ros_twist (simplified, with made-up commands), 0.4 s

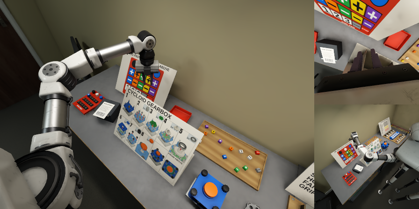R 780 185 240, 0 -1 -100, 67 -74 0, 25. Base. Camera 341 -230 727, 53 42 -74, 64 -77 2

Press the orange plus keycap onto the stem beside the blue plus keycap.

twist: {linear: {x: 0.050, y: -0.258, z: -0.054}, angular: {x: 0.00, y: 0.02, z: -0.59}}
gripper: {position: 0.025}
cmd_vel: {linear: {x: 0.000, y: 0.000}, angular: {z: 0.000}}
